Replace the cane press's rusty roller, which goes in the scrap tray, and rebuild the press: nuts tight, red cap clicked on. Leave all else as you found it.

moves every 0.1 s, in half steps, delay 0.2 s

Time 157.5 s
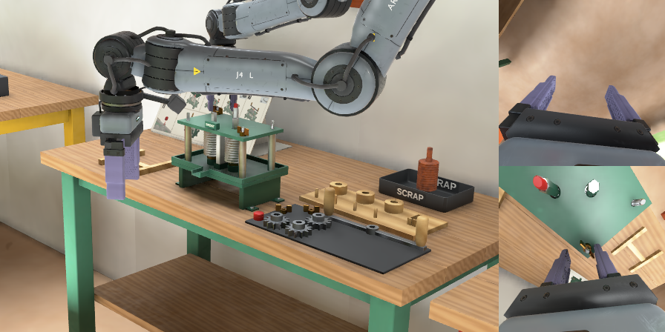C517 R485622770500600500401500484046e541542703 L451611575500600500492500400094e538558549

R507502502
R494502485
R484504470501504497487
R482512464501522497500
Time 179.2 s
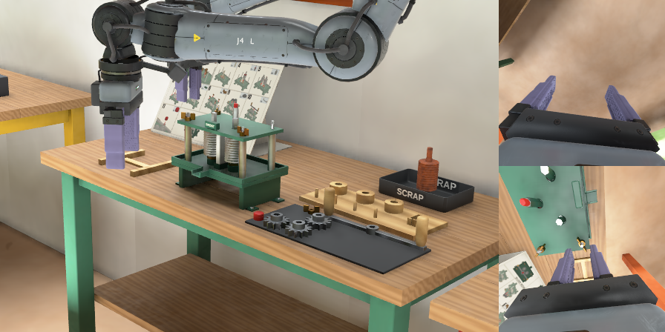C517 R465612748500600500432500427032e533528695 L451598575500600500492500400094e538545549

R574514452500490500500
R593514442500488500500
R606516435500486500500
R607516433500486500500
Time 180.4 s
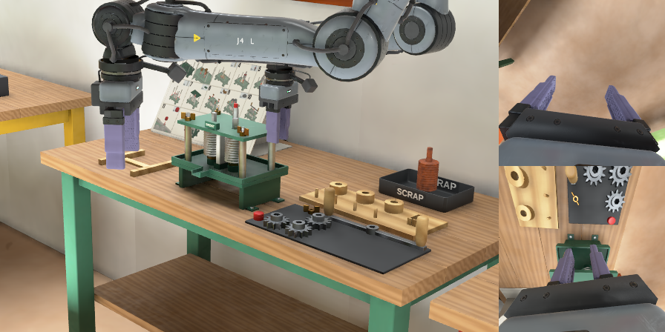C517 R521630713499600500447500415032e586553656 L451598575500600500492500400094e538545549

R566590459
R557584465
R536564475
R515542490
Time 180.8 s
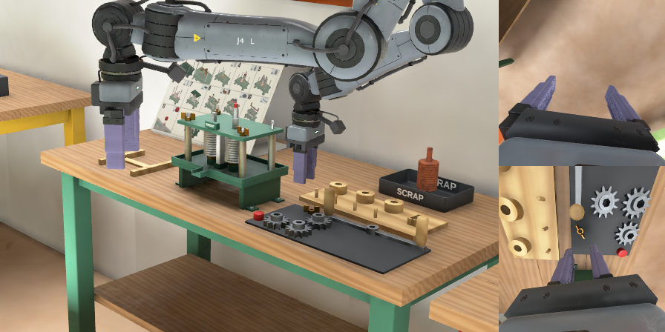C517 R536650704500600500447500415032e593552649 L451598575500600500492500400094e538545549

R502520499
hold
R500500500
hold
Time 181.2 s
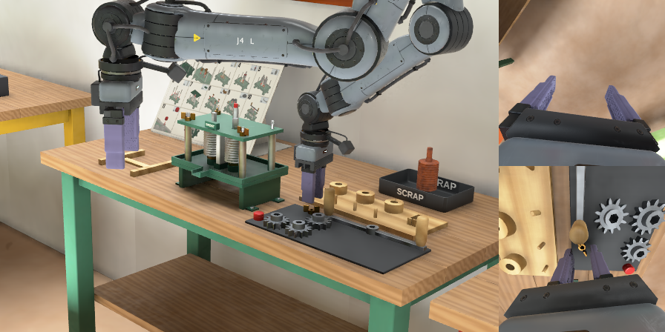C517 R540659702499600500447500415032e593552649 L451598576500600500492500400094e538545549

R498502501
R498516501
R500530500
R502534499
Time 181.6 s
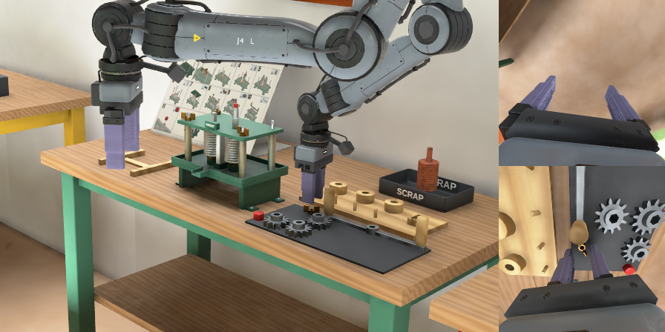C517 R540659702499600500447500415032e593552649 L451598575500600500492500400094e538545549

R500532500500500500468
R498520501
R500506500
hold
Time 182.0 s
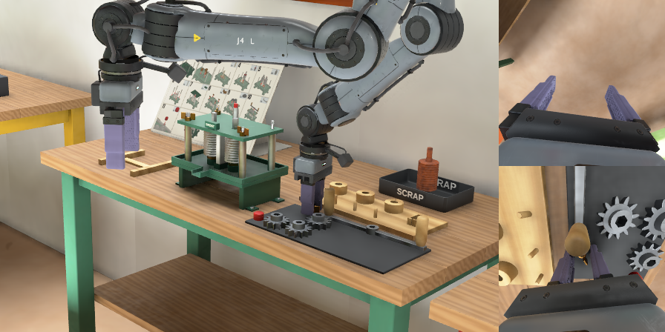C517 R540666702500600500447500415032e589553653 L451598575500600500492500400094e538545549

hold
hold
hold
hold
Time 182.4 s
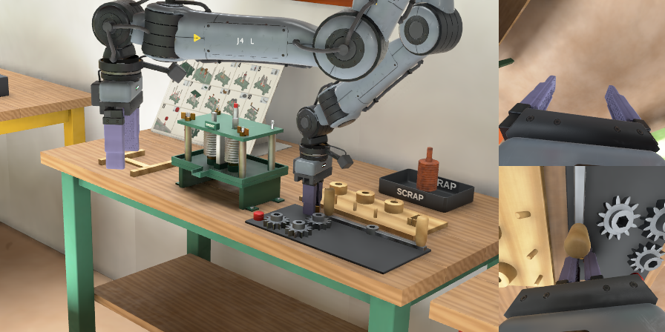C517 R540667702499600500447500415014e589553653 L451598575500600500492500400094e538545549

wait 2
R500484500
R498464505
R488440518
R474422534
R464410546
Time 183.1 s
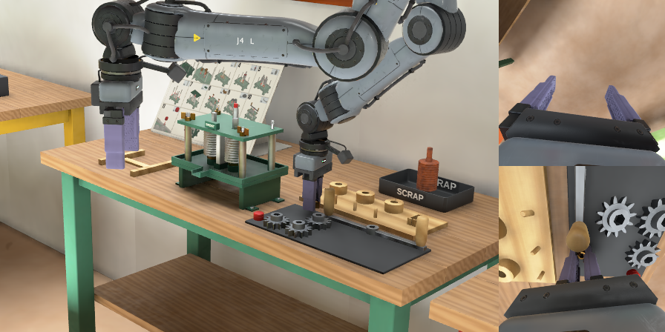C517 R540664702499600500447500415014e591553651 L451598575500600500492500400094e538545549

R462406551
R459406555
R460406556
R456406558
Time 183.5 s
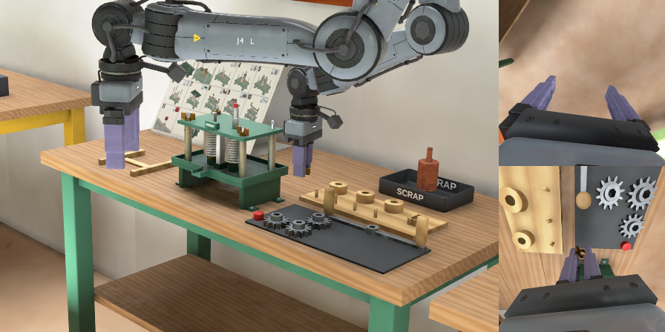C517 R533644711499600500447500415014e591553652 L451598575500600500492500400094e538545549

R457412560
R455426560
R458446557
R472480539
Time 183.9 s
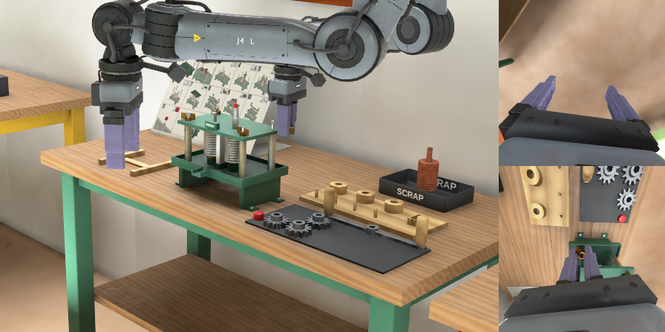C517 R523623724499600500447500415014e585553659 L451598575500600500492500400094e538545549

R488508518
R496514506
hold
R500500500
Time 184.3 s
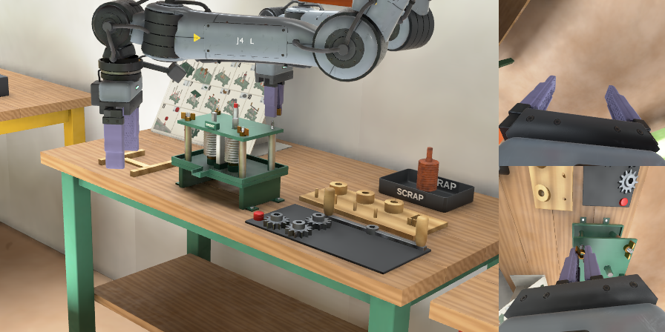C517 R517617732500600500447499415014e578553666 L451598576500600500492500400094e538545549

hold
hold
hold
R500504500500498500500
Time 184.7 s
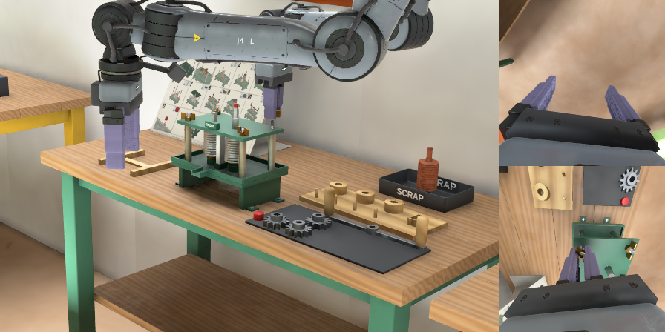C517 R517618733500600500447500415014e578553666 L451598575500600500492500400094e538545549

R500508500
R500514500502498499500
R500522500
R500522500
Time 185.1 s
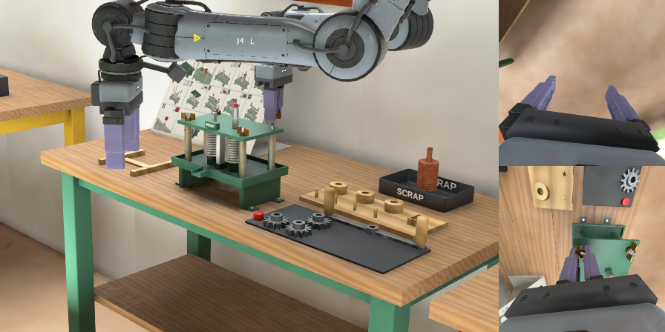C517 R517619733500600500448500415014e578553666 L451598575500600500492500400094e538545549

R498516501
hold
hold
R500502500500500500532
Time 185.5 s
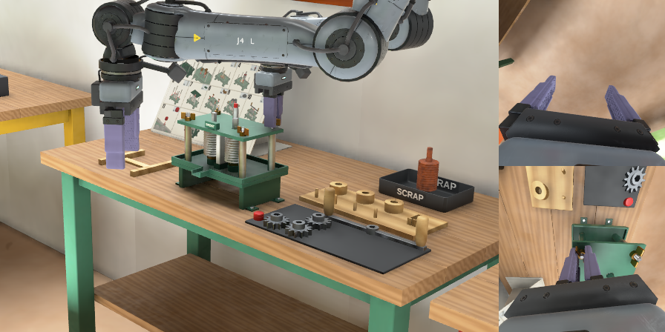C517 R517623733500600500448500414014e578553667 L451598575500600500492500400094e538545549

hold
hold
hold
hold
hold
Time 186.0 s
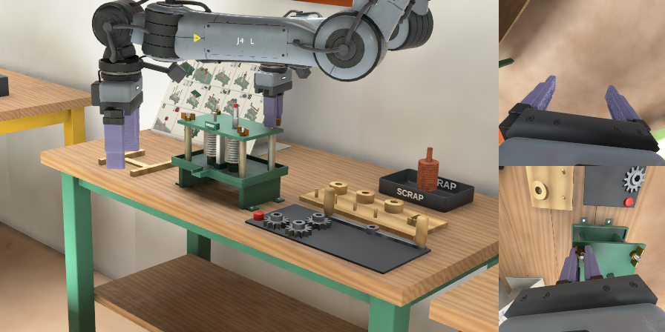C517 R517623733500600500448500414021e578553667 L451598575500600500492500400094e538545549

hold
hold
R501498497
R508490482
R514484464
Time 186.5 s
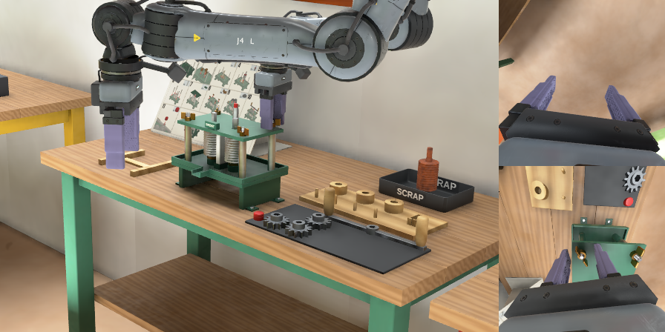C517 R517623733500600500448500414046e578553667 L451598575500600500492500400094e538545549

R513490456
R503496458
R483500466
R463502476
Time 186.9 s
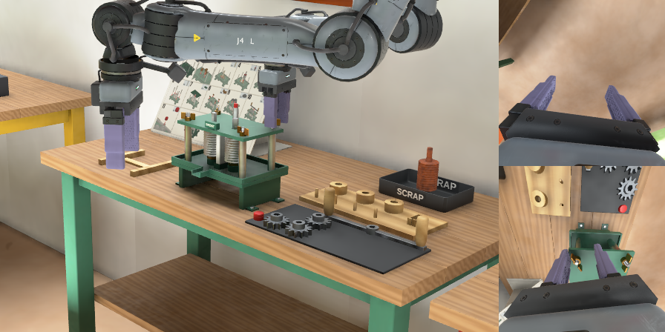C517 R519621728500600500448500414046e582553662 L451598575500600500492500400094e538545549

R444502500
R438498528
R457496545
R488498546
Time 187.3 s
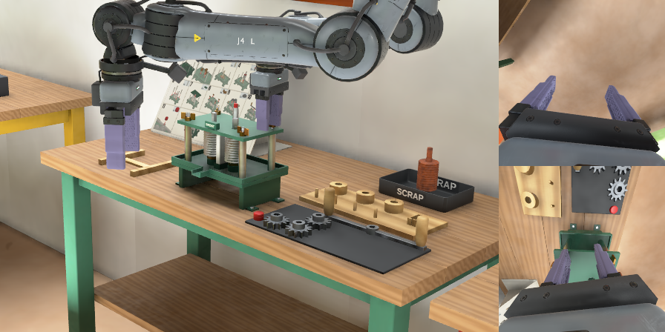C517 R513622722501600500448501415046e580553664 L452598575500600500492500400094e538545549

R518502536
R537500522
R553500499
R563502474
